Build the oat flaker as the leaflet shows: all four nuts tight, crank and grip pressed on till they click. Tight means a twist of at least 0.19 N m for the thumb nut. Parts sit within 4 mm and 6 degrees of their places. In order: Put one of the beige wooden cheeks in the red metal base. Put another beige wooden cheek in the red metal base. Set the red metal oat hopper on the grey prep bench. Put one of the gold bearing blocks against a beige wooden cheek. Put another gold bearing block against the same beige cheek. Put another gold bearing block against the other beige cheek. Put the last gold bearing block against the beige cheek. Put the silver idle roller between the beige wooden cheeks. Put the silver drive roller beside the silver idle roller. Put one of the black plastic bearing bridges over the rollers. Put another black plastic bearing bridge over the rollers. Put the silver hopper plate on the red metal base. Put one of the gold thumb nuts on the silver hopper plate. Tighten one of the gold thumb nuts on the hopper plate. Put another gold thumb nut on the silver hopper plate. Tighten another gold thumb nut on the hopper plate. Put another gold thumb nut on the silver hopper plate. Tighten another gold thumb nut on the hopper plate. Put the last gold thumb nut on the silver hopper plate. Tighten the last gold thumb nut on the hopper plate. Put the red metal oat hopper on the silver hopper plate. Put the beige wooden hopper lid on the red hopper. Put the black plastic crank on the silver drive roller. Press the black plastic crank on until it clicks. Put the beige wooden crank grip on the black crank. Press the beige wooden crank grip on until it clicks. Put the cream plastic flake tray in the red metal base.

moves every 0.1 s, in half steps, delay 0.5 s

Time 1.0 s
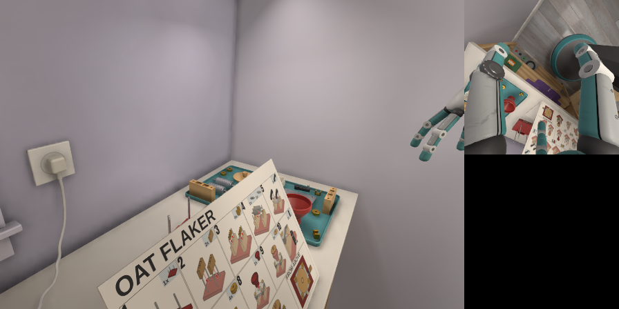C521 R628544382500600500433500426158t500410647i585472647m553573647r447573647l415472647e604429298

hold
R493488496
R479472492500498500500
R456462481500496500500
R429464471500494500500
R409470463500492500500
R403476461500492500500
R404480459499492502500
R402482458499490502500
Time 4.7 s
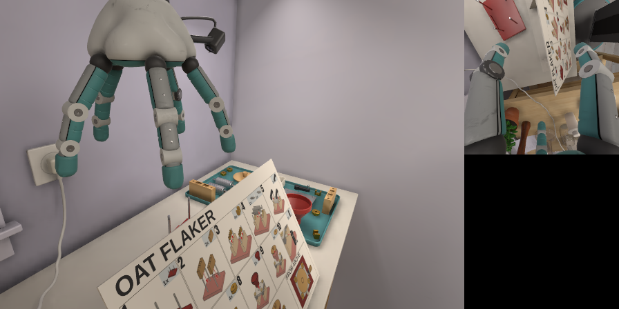C521 R471526319501600501487501401158t500410647i585472647m553573647r447573647l415472647e567433290

hold
hold
hold
hold
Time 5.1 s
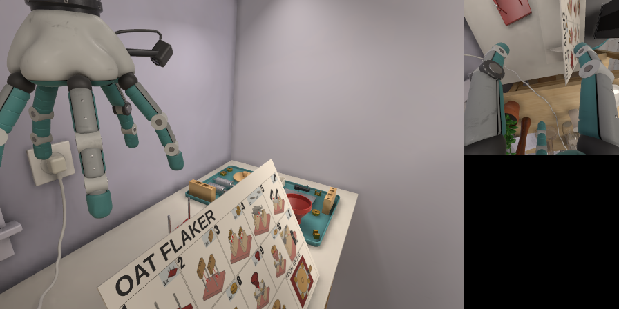C521 R463531316500600501489501401158t500410647i585472647m553573647r447573647l415472647e558438291

R506496500
hold
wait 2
R504476501
R504454499
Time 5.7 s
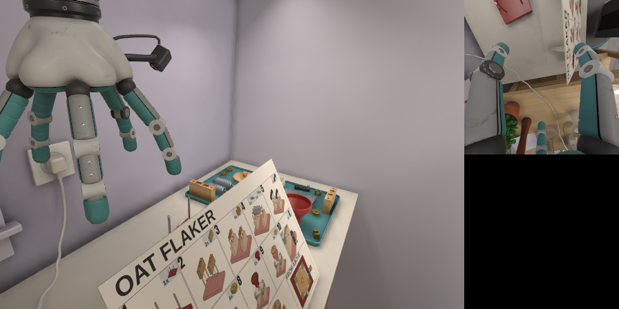C521 R463531316500600500489500401158t500410647i585472647m553573647r447573647l415472647e558438291

R504454499
R502468501
R502486501
R502494501
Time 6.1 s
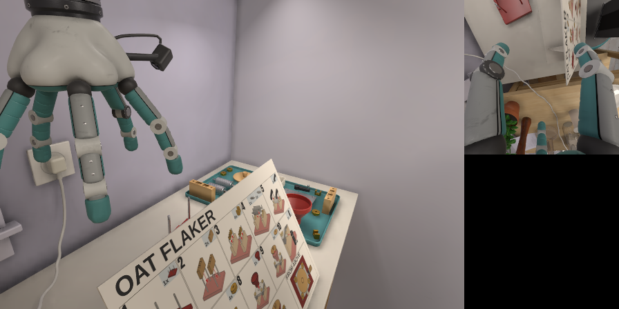C521 R464529316500600500489500401158t500410647i585472647m553573647r447573647l415472647e559437291

hold
hold
hold
B501495500
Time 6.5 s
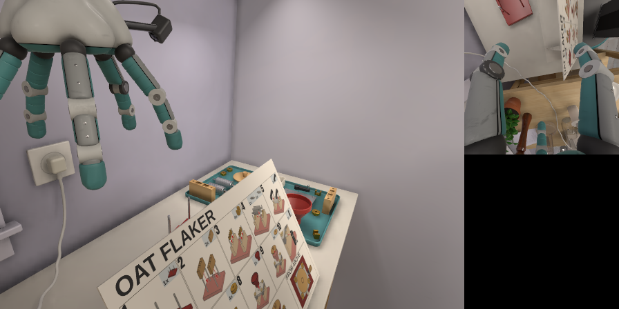C521 R464522316500600500489500401158t500410647i585472647m553573647r447573647l415472647e560437290

B504486500
B507476500
B509466500
B511457500
B513450500
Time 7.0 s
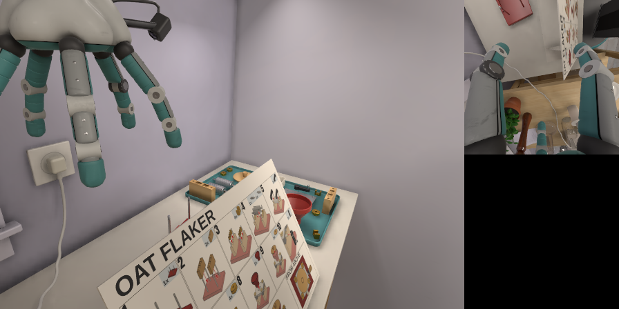C521 R464522316500600501489501401158t500410647i585472647m553573647r447573647l415472647e560437291

B515444499
B516440499
B517436500
B518434500
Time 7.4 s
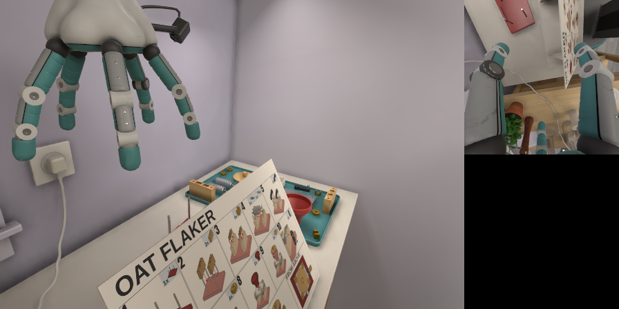C521 R470522329500600501489500401158t500410647i585472647m553573647r447573647l415472647e567436303

B518433500
B517435499
B516438499
B515442500
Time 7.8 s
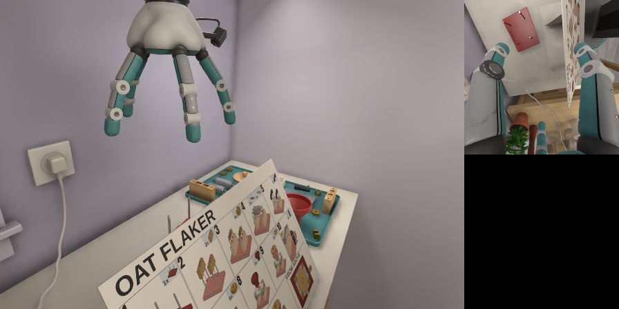C521 R483522353500600500489500401158t500410647i585472647m553573647r447573647l415472647e579436327

B514447500
B512454500
B510462500
B508471500
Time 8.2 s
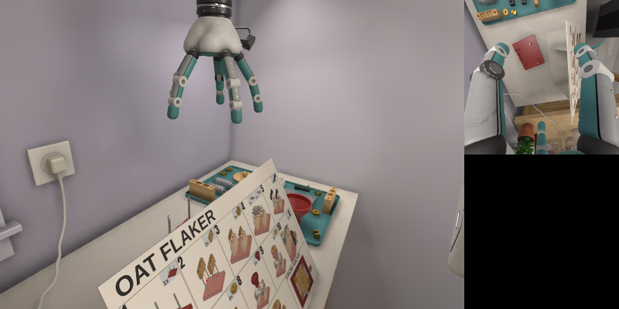C521 R498522382500600500489500401158t500410647i585472647m553573647r447573647l415472647e593437352

B506481500
B503491500
hold
hold
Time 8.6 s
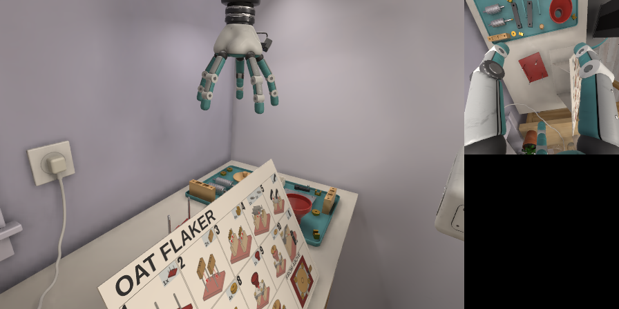C521 R506522398500600500489500401158t500410647i585472647m553573647r447573647l415472647e602437371

hold
hold
R505498504
hold
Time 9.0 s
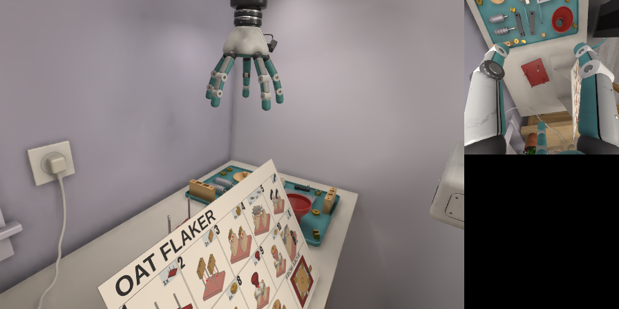C521 R508522402500600500489500401158t500410647i585472647m553573647r447573647l415472647e605436376

hold
hold
R504500501
R504510501e498514499
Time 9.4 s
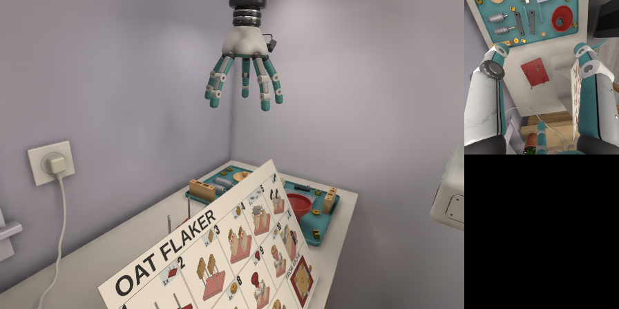C521 R508522402500600500489500401158t500410647i585472647m553573647r447573647l415472647e605437376

R504528501e498532499
R502542499e498544499
R502550499e498546501
R504550501e498544501
R504544501e498542501
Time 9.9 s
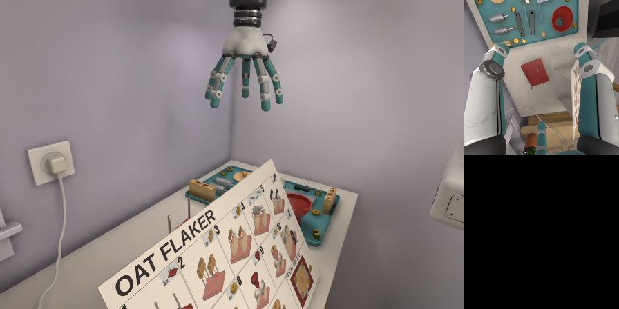C521 R509523402500600500489500401158t500410647i585472647m553573647r447573647l415472647e605437376

R504534501e500540500
R502522499e502540499
hold
hold
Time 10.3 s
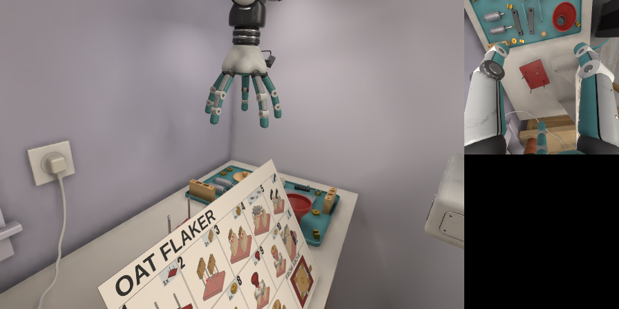C521 R508535402500600500489500401158t500410647i585472647m553573647r447573647l415472647e604447376

hold
hold
R504500501
Ri501500500l499500500
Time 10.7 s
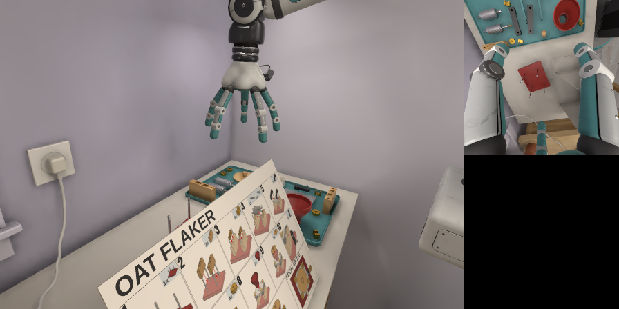C521 R508540402500600500489500401158t500410647i585472647m553573647r447573647l415472647e605454376

Ri507498497l493498497
Ri514496493l486496493
Ri523493485l477493485
Ri519494487l481494487
hold
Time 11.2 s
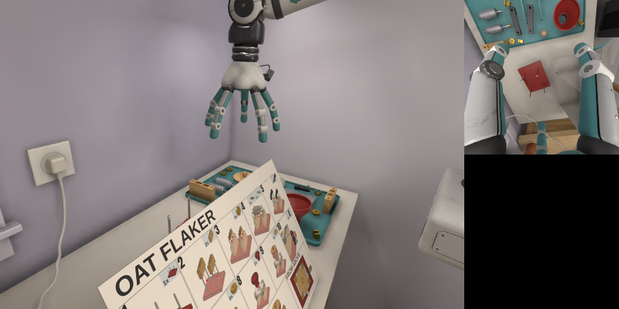C521 R508539402500600500489500401158t500410647i586472647m553573647r447573647l414472646e605454376

Ri507497494l493497494
hold
hold
R502484499500498500500t500503500m498498500r502498500
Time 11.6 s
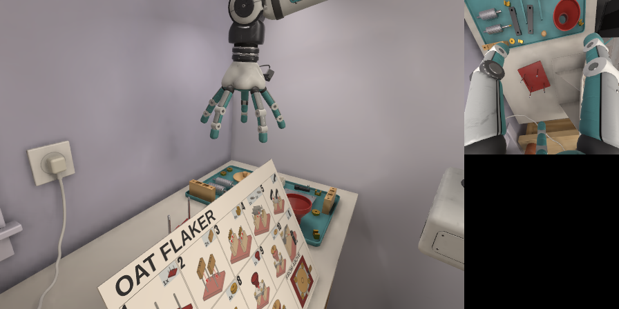C521 R508539402500600500489500401158t500410647i606466635m553573647r447573647l394466635e605454376

R501472498502494501500t500506500m496495500r504495500
R495482494504492501500t500509500m495493500r505493500
R488504490504490501500t500510500m494492500r506492500
R486522492502490501500t500510500m494491500r506491500
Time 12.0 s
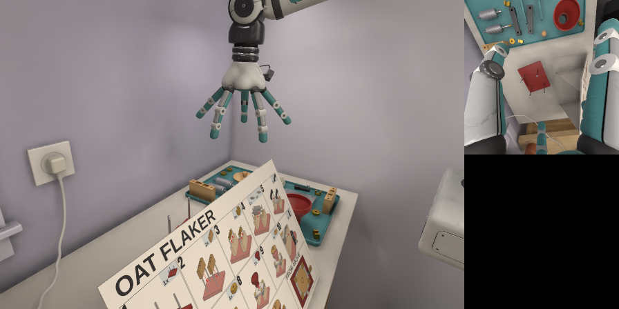C521 R509539402500600500489500401158t500410647i612463630m553573647r447573647l388463630e605454376

R488528492504488501500t500507500m494491500r506491500
R492530493504486501500t500505500m494491500r506491500
R492530491504486501500t500505500m494491500r506491500
R492532493504486501500t500506500m494491500r506491500
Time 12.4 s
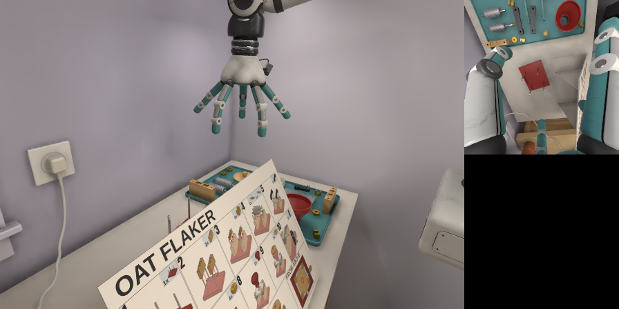C521 R507537401500600502494502400145t500420647i612463629m547565647r453565647l388463629e604454375

R492532493506486502500t500507500m493491500r507491500
R493530494506484502500t500508500m493491500r507491500
R494530492504484501500t500508500m493491500r507491500
R493530494504484501500t500508500m493491500r507491500
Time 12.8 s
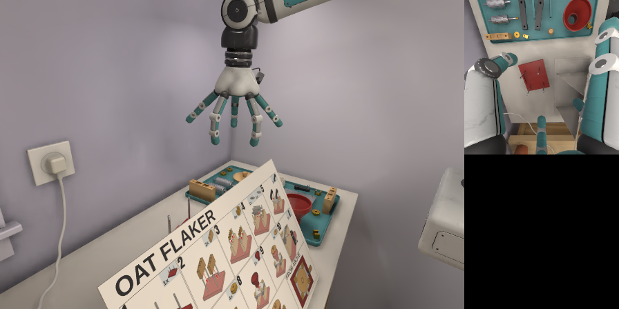C521 R504544399499600505504505400122t500428647i612463629m540555647r460555647l388463629e601456375

R493532494506484502500t500508500m493491500r507491500
R492532493506484502500t500508500m493490500r507490500
R493532494506484500500t500509500m493490500r507490500
R493530494506484500500t500510500m493490500r507490500
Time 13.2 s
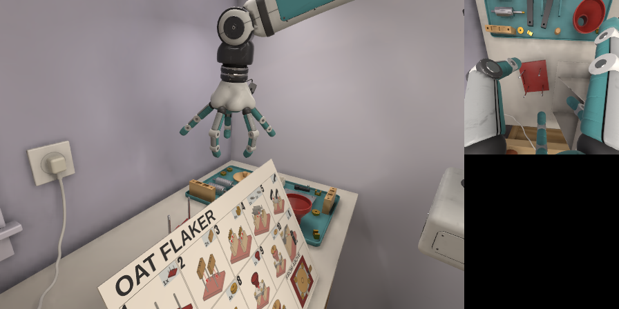C521 R501551398498600508516508402098t500437647i612463629m532544647r468544647l388463629e598457374

R493530494506484502500t500511500m493490500r507490500
R495532494504486499500t500511499m493490499r507490499
R495532494504486499500t500511499m493490499r507490499
R495532496504486499500t500511500m496495500r504495500
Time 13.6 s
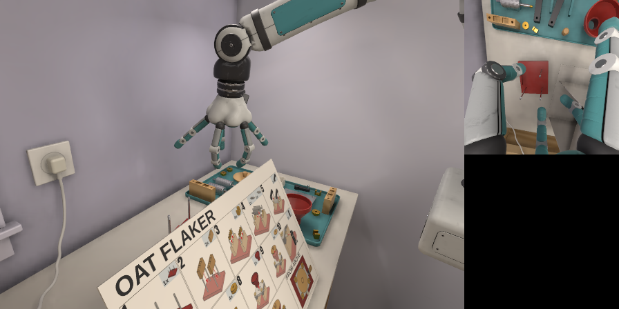C521 R499558397496599512527513405073t500447647i612463629m524533647r476533647l388463629e595459373

R495532496504486499500t500512500m497496500r503496500
R497532495504488499500t500511500
R497532495504490501500t500506500
R501532498504490501500t500507497i498501502m495493497r505493497l502501502
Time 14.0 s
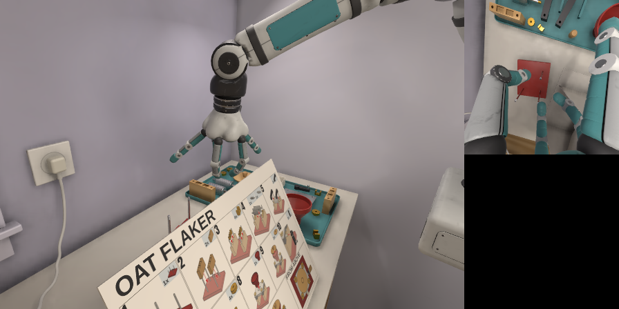C521 R497566396495599515538516409046t500461646i612463629m516522647r484522647l388463629e592461373

R500532500504492501500t500501500i501500500m500499500r500499500l499500500
R502530501502494501500t500503500m501501500r499501500
R502528499t500506498i499500500m498497498r502497498l501500500
R502516499t500499501i500500499m501502501r499502501l500500499
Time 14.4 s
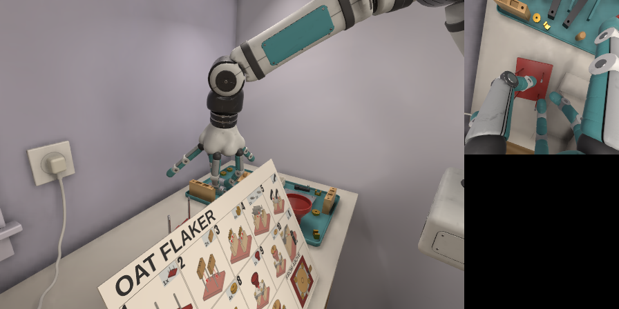C521 R496573395495598518546518413031t500474647i612463629m513518647r487518647l388463629e589463372

R502504501t500499500i501500499m500501500r500501500l499500499
Rt500498502i502499498m502503502r498503502l498499498
Ri502499498m501502501r499502501l498499498
Ri504499496l496499496
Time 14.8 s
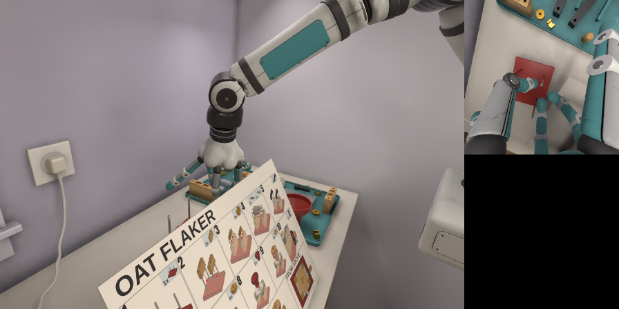C521 R496581395494598519550520416023t500480645i611464631m511515645r489515645l389464631e586465372

hold
hold
Ri503499498l497499498
hold
Ri503499497l497499497
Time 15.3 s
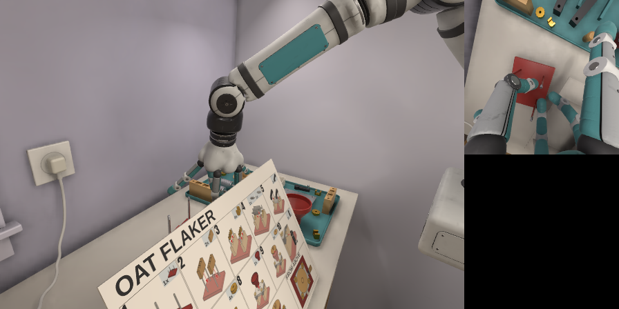C521 R495581395494598519550520416028t500478647i610464632m513518647r487518647l390464632e586466372

Ri502499498l498499498
hold
hold
hold
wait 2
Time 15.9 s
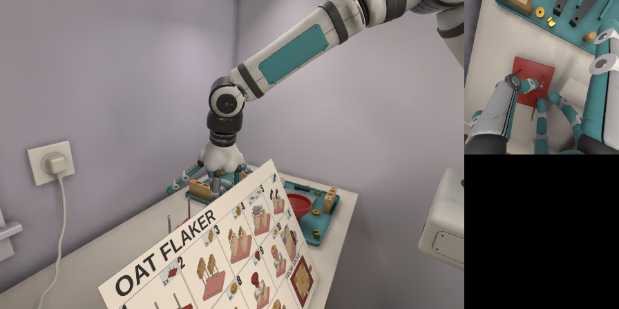C521 R495581395494598519550520416028t500477647i613463629m513518647r487518647l387463629e586466372

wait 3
R501516498
R497538497502500501500
R497552497
R499556498
R502558501
R504556501t500502500m499498500r501498500
R504548501500500500500t500505500m497496500r503496500
R504540499t500505500m497495500r503495500
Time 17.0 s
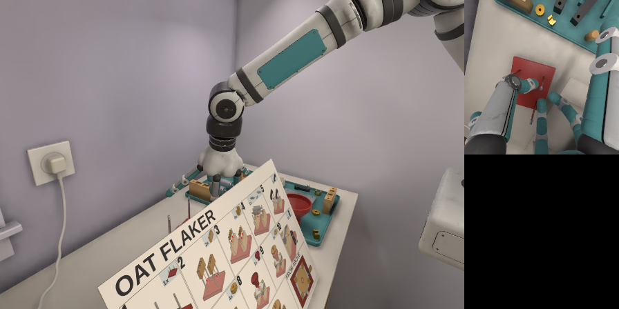C521 R495586394494598520550520416028t500478647i613463629m513518647r487518647l387463629e583469372

R502522499t500505500m497495500r503495500
Rt500505500m497495500r503495500
Rt500505500m496495500r504495500
Rt500505500m496495500r504495500
